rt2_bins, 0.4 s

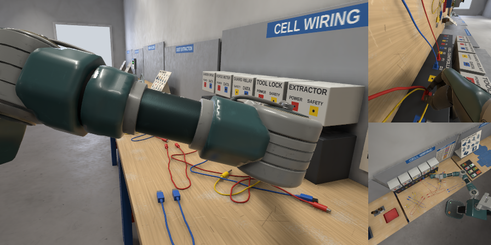R 692 -402 71, 57 -59 -57, 73 69 1, 1, tips 13 35 124, 16 56 126, 7 46 62, -11 43 55, -22 42 50. Base. Camera -126 -492 339, 87 43 -25, 45 -89 1

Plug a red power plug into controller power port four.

0 131 125 128 128 128 128 255 129 132 125 129 124 124 128 128 128 128 128 128 128 128 128 128 128 128
